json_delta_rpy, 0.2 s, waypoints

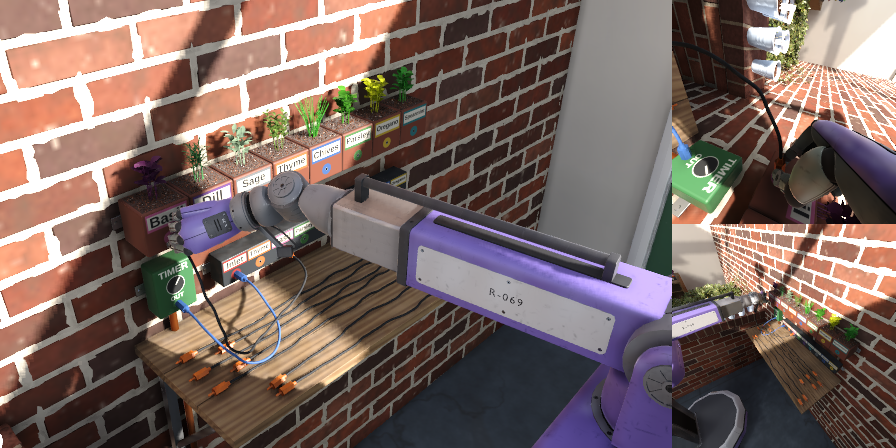R 797 186 262, 88 -2 -47, 2 100 0, 0, tips 17 42 120, 16 64 122, 7 32 69, -8 29 64, -17 31 56. Base. Camera -41 696 878, 58 -62 -53, -73 -68 0

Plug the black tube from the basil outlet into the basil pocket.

{"arm": {"position": {"x": 9.0, "y": -3.9, "z": 0.6}, "rotation": {"roll": 0.1, "pitch": -0.2, "yaw": 5.7}, "thumb": {"thumb_x": 4.3, "thumb_y": 37.4, "thumb_z": -26.5}, "index": {"index_x": 10.6, "index_y": -48.6, "index_z": -29.1}, "middle": {"middle_x": 0.0, "middle_y": -0.1, "middle_z": 0.0}, "ring": {"ring_x": -0.3, "ring_y": 0.1, "ring_z": -1.2}, "little": {"little_x": 0.2, "little_y": 0.1, "little_z": 1.1}}}
